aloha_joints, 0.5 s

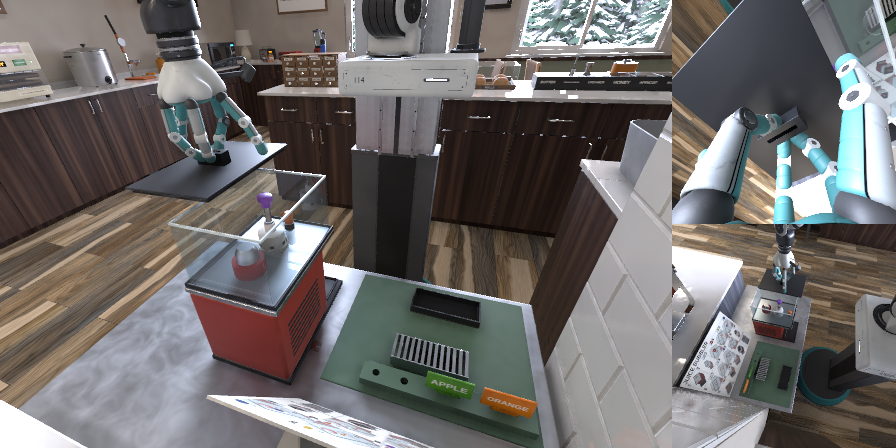R joints 25 30 103 1 49 -25, 542 -216 399, -2 3 -100, 100 -1 -2, 18, tips 0 -18 146, 90 -29 145, 9 14 146, -9 14 146, -100 -33 140. Torso joints 847. Base. Camera 976 197 576, -79 -32 -53, -35 93 -4
[0.430, 0.532, 1.790, 0.021, 0.851, -0.429, 0.11, 0.000, -0.018, 0.146, 0.090, -0.029, 0.145, 0.009, 0.014, 0.146, -0.009, 0.014, 0.146, -0.100, -0.033, 0.140, 0.847, 0.000, 0.000, 0.000]

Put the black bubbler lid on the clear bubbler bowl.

[0.260, 0.528, 1.825, 0.053, 0.837, -0.300, 0.02, 0.000, 0.003, 0.132, 0.090, -0.030, 0.145, 0.002, -0.006, 0.134, -0.003, -0.004, 0.136, -0.100, -0.033, 0.140, 0.847, 0.000, 0.000, 0.000]
